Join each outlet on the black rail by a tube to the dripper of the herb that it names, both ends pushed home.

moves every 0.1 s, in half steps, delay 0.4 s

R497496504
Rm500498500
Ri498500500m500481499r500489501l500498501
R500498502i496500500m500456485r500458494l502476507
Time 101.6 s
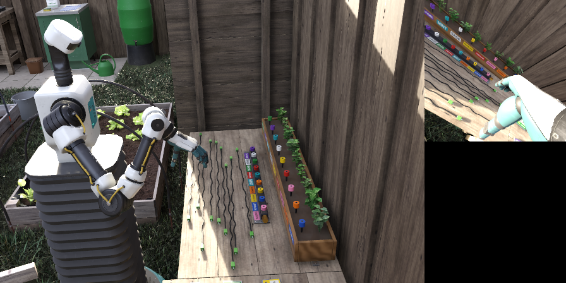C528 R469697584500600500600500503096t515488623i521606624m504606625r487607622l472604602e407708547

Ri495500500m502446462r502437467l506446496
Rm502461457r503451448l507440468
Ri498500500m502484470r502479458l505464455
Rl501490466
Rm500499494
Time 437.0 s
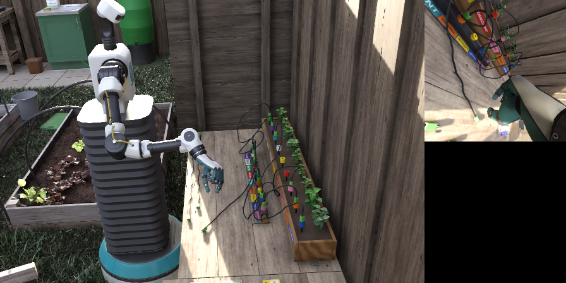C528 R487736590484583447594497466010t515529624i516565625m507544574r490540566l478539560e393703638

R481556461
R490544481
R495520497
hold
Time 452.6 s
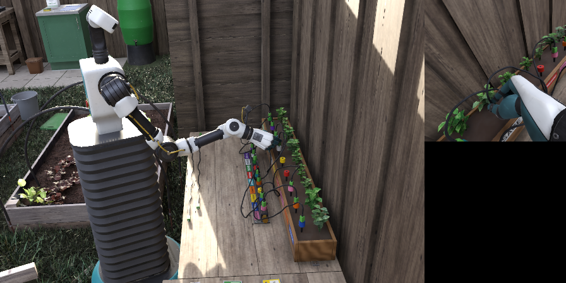C528 R564727673570550550559499419000t518538625i516554626m506544563r490541557l478541552e438722658

hold
hold
R499530504
R499512504
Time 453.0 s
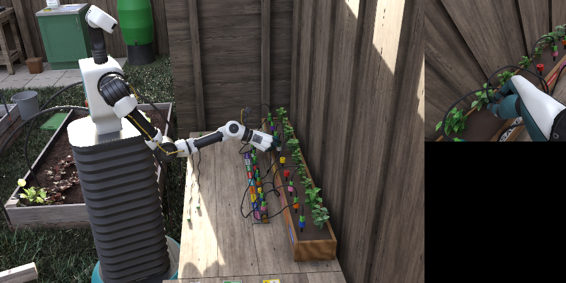C528 R564728673571549551559498419000t519538625i517554626m506545563r490543556l478542551e438722658

R501500504
R501492504
R501484504
R501478504
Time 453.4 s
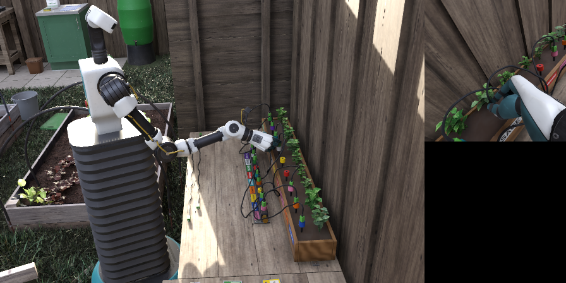C528 R564728673570551550559499419000t518538625i516554626m506545563r490543556l478542551e438722658

hold
R500482502
R498484502
hold
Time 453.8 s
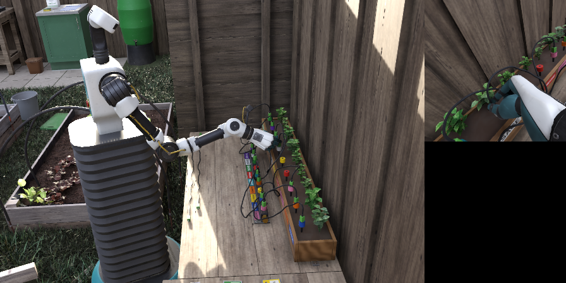C528 R564727673568553550559501419000t516538625i516554626m506545563r490543556l478542551e439721659

hold
R498490502t502521492i504480492m500500501r500500501
R497494504t501509496i502492496m500499505r500500503l501499503
Rt500496499i499506499m500498508r500498507l501497505
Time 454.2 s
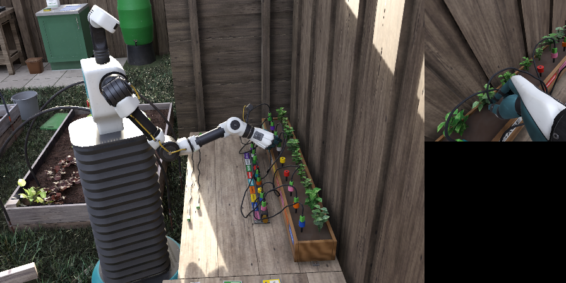C528 R564726674568553550559501419000t515538625i516554626m506545563r490543556l478542551e439721659

R492490498t500491499i499510499m500500506r500497508l500499504
R478490487t501490500i499511499m500500503r500498506l500499502
R458492475m500500502r500499503l500500502
R440476463t500498500i499503500m500500502r500500502
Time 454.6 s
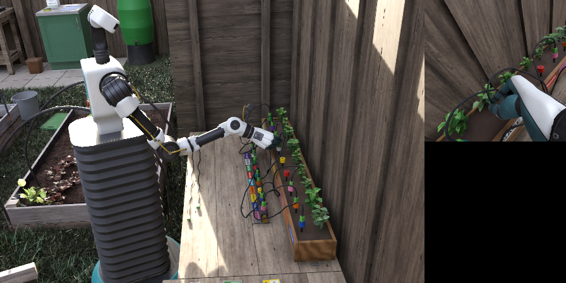C528 R564726674569553550559500419000t514538624i516555626m506543568r490542559l479540554e439721659

R427454456i500500501m500500502l500500502
R425434460495498503500m500500502
R429424467491494506500m500500502l501500502
R438438473481490510500
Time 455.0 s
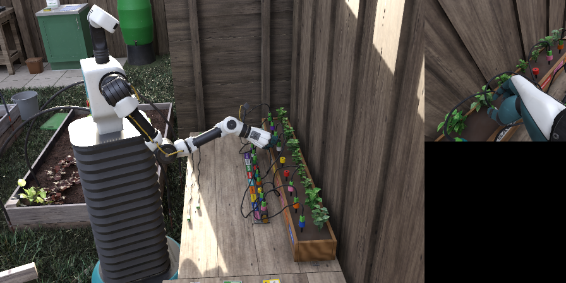C528 R557723669569553550559500419011t515528624i515566625m507543572r490540565l478539557e434724654

R446466473472486515500
R453486472468484518500
R457494473468484518500
R458496475468484518500
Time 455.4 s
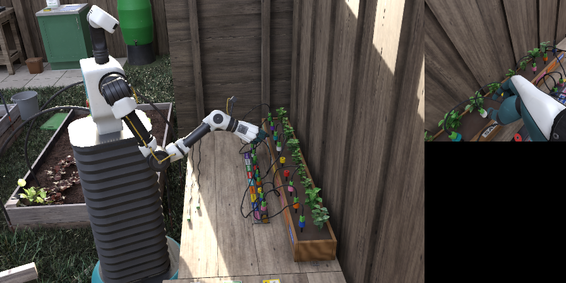C528 R543710661565558549562497421010t515529624i515565626m507543574r490540566l479539559e429726644

R456496475468484518500
R456498475468484518500
R458498475468484518500
R458498475468484516500
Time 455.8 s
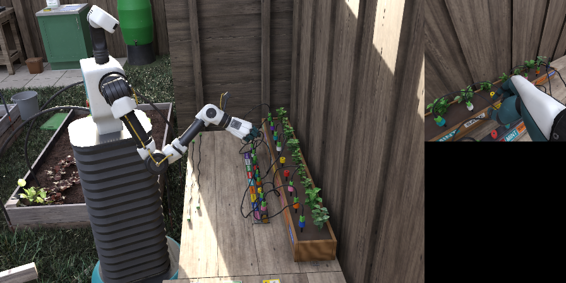C528 R534709655552575540571488430010t515529624i515565626m507543574r490540566l479539560e429725635

R458498475468484516500
R456500475468486518500
R456502475468486518500
R452506474468484518500
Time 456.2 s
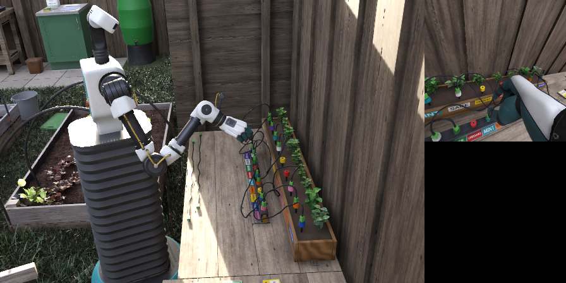C528 R525710649539588527580483442010t515529624i515565626m507543574r490540566l479539560e428723628

R451512471468484518500
R447516469470484518500
R443522468468484518500
R439526467468484518500
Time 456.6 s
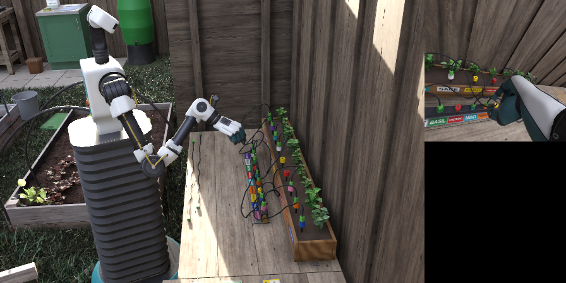C528 R516711642526596509587481455010t515529624i515565626m507543574r490540566l479539560e426721621

R438532465468484516500
R434540462468484518500
R429548459468484518500
R425556456470486518500
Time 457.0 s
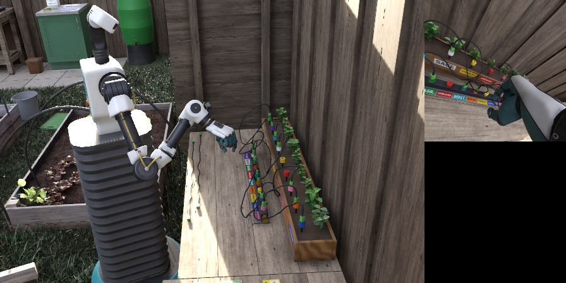C528 R504716634514598489594483470010t515529624i515565626m507543574r490540566l479539560e419718611

R423560456470486516500
R425562456470486516500
R429564459472486517500
R443574460477488514500
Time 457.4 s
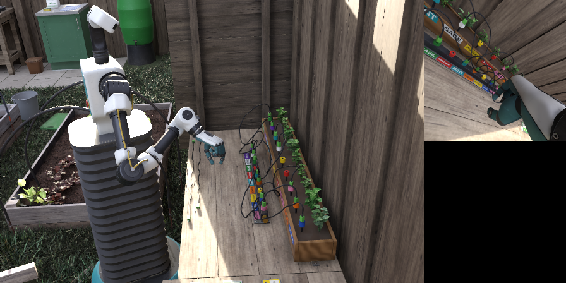C528 R487727623504594466598491485010t515529624i515565626m507543574r490540566l479539560e406708593

R457580462481492510500
R475572472491496506500
R491554484
R501528494
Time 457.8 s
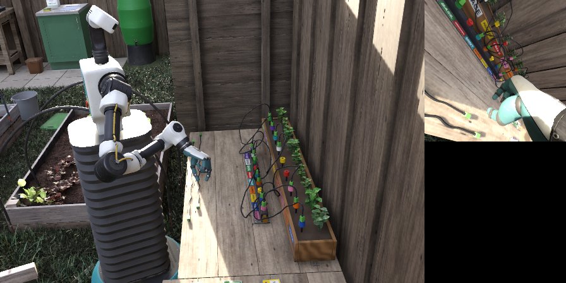C528 R475739614499587451600498494010t515529624i515565626m507543574r490540566l479539560e394695583

R502510500500500500500
hold
R501498504
hold
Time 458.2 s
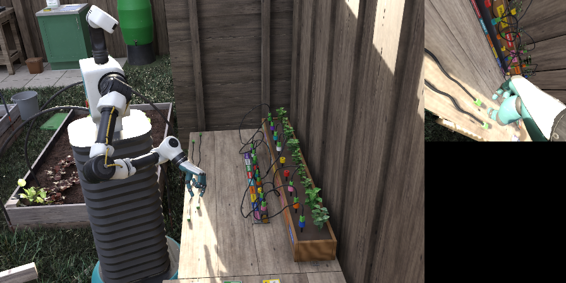C528 R472751608498585447600500496010t515529624i515565626m507543574r490540566l479539560e384701587

hold
hold
R505500505
R507500506
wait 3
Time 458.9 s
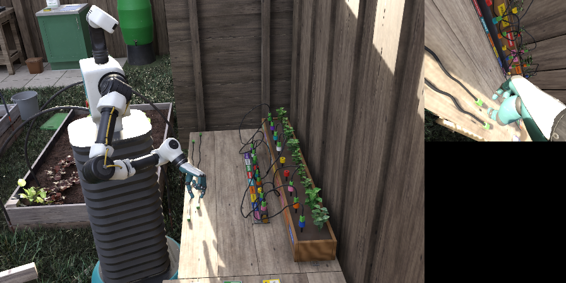C528 R472751609498585447600500496010t515529624i515565626m507543574r490540566l479539560e384701588

R501510504500498500500
R501524506500496500500
R499538506500494500500
R499542504500494500500
R500536502
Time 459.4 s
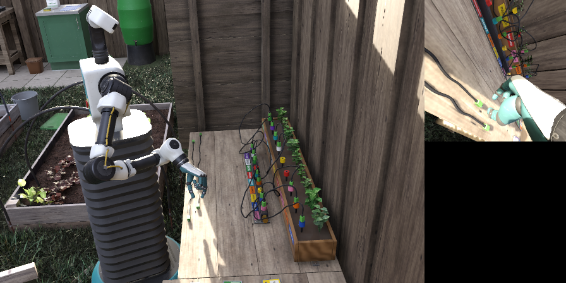C528 R472751609498585447600500497010t515529624i515565626m507543574r490540566l479539560e383703589

R502524500
R502512500
hold
hold
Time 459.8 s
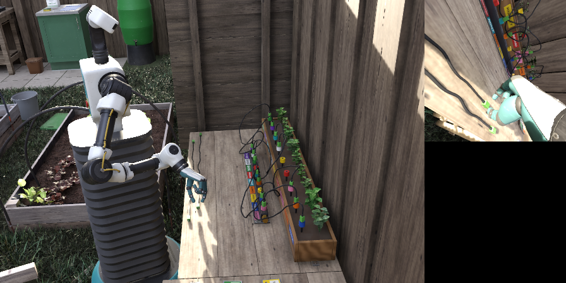C528 R472759609500585447600500500010t515529624i515565626m507543574r490540566l479539560e379708596

hold
hold
R502498500t500504500i500494500
R502500498
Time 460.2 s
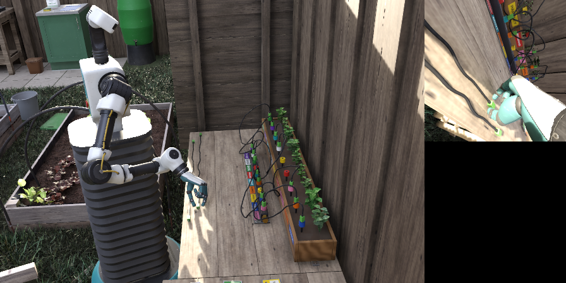C528 R472762609500585447600500500010t515529624i515565626m507543574r490540566l479539560e378709597

Rt500504500i500493499
Rt500504500i501494499
Ri501496500
Rt501508497i502491497m500500499r500500499l500500499
Rt502518493i503481492m500500497r500500497l500500497
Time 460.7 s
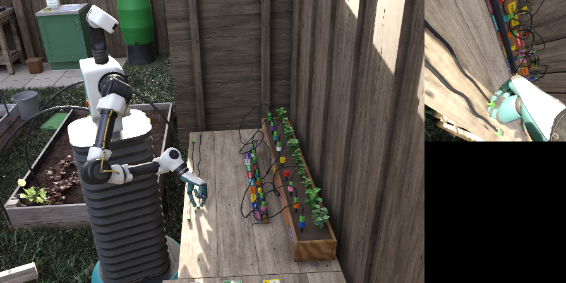C528 R472762608500585447600500500004t515532624i516559626m507543574r490540566l479539560e378708596

R502494502t503526488i505474486
R504476503t503526489i505475488m500500497r500500497l501500497
R511452504t503526489i505475488m500500497r500500497
R537430508500500498500m500500497r500500497l501501498
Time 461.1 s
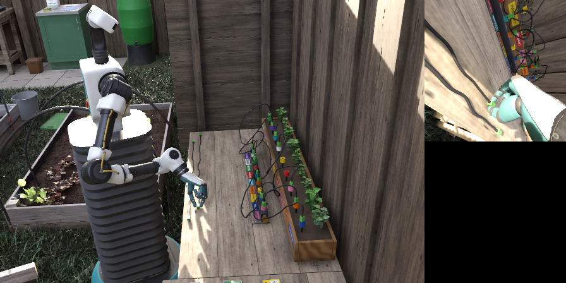C528 R472762608500585447600500500001t515534624i516557625m507544573r490540565l479539558e378708596

R563420509503504496500m500500497r500500497l500500498
R582422511512510492500
R588428510519518488500i505474487m500500497r500500497l500500498
R588436508524522484500
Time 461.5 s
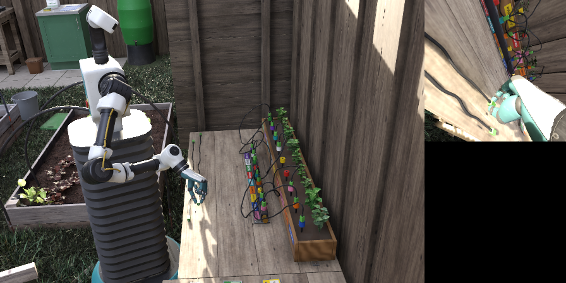C528 R475754608501585448600499500000t515535623i516556625m507544569r490540561l479540555e384703589

R586440508526522483500m500500497r500501498l500501498
R580444506528522481500
R576448508528522481500
R568456506528524481500t504526489m500501499r499501499l500501499
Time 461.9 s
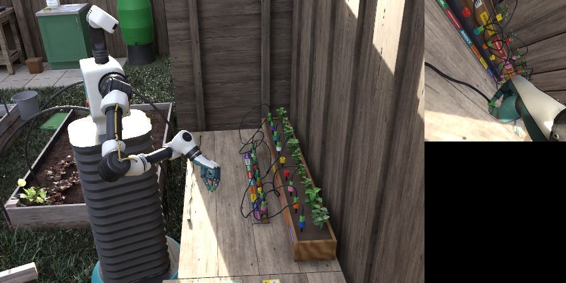C528 R492740610502591458599492489000t515535623i516556625m507544566r491540558l479540553e405692581

R560462506528524481500
R552468507528522481500
R546472505528522481500r500502499
R540478504526524481500
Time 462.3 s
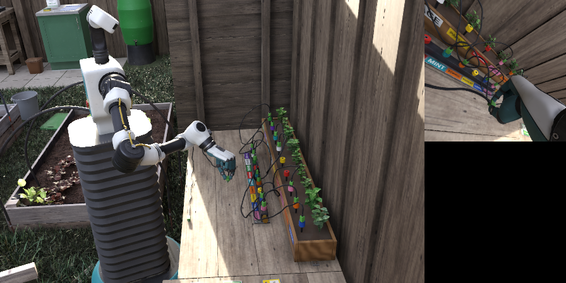C528 R508730611509597476594484471000t515535623i517556625m507544564r490541557l479541551e417685580

R536482505526524481500
R529488506526524483500
R526488503528522481500
R522492502528522481500
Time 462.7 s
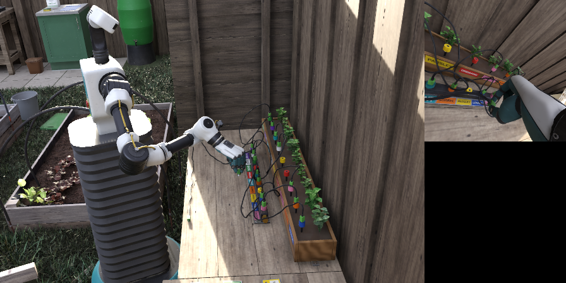C528 R518724613518598494586481453001t515535623i517556625m507545563r490543556l478542551e420689583

R518494504526522481500
R517496506528524481500
R517496506528524481500
R518496504528524483500
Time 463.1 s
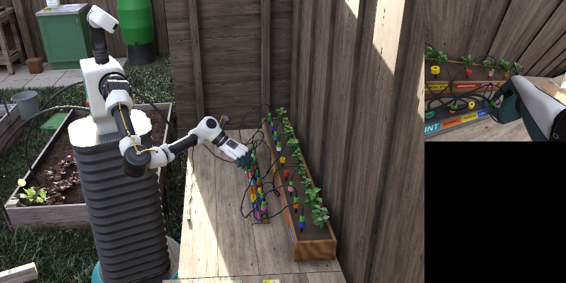C528 R524723613531595509575482436001t515535623i517556625m507545563r490543556l478542551e421691584

R518496504528524481500
R518496504526522481500
R517500506526522483500t506526489
R521518508526522483500
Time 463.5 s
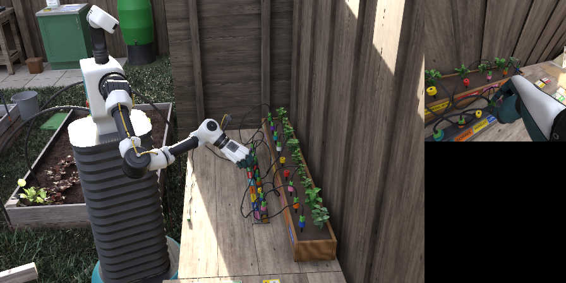C528 R528722614545587521560488421001t515535623i517556625m507545563r490543556l478542551e420696587

R525544509524520484500
R526574512514512491500
R524588513505506495500
R514582511
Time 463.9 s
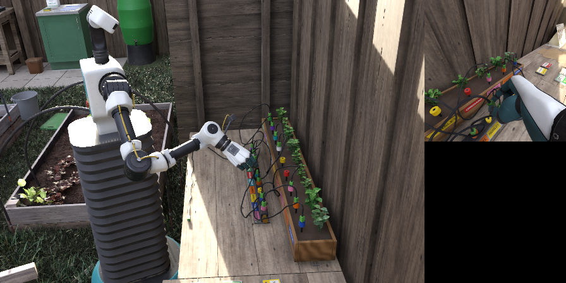C528 R533723615559576528546497411001t516535624i517556625m507545563r490543556l478542551e420703593

R505560505500500500500t503526489i505473487
R500530502
hold
R500498502
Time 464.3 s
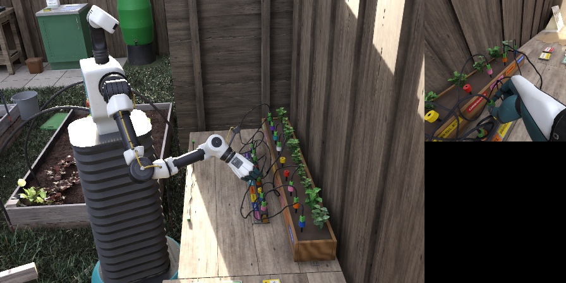C528 R538739617564571529541501409001t516535624i517556625m507545563r490543556l478542551e418717608

hold
hold
hold
R498496502
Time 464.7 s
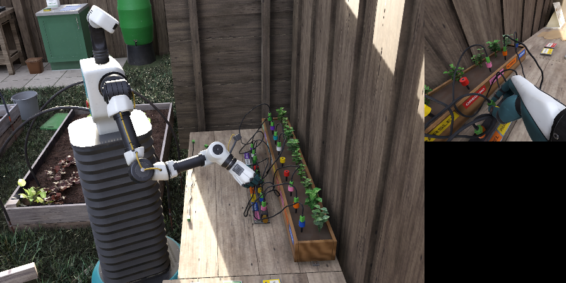C528 R538743617563571530541501409001t515535624i516556625m507545563r490543556l478542551e418719610

hold
R496496499
hold
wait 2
R500504502502500498500
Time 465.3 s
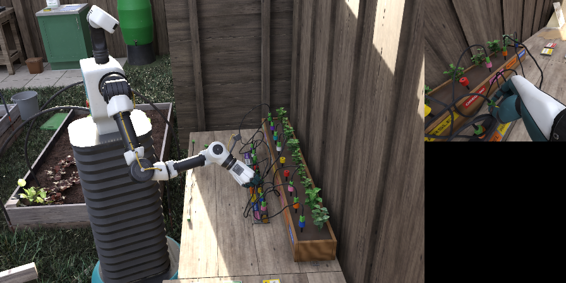C528 R537743617563571530541501409001t515535624i516556625m507545563r490543556l478542551e418718610

R500510500507500497500
R500514500
R500512500
R498512502496500497500
R498510502493498496500
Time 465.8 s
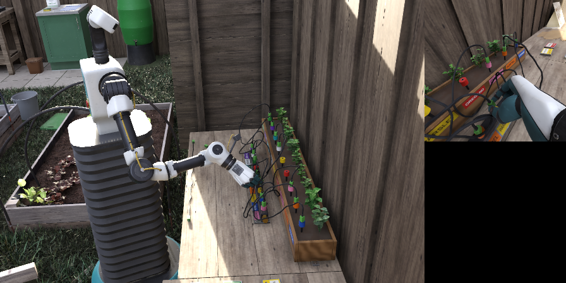C528 R537744617564571530541502409001t515535624i516556625m507545563r490543556l478542551e417718610

R498508502493494494500
R496510499494490491500
R495512497497500483500
R491516496501512478500
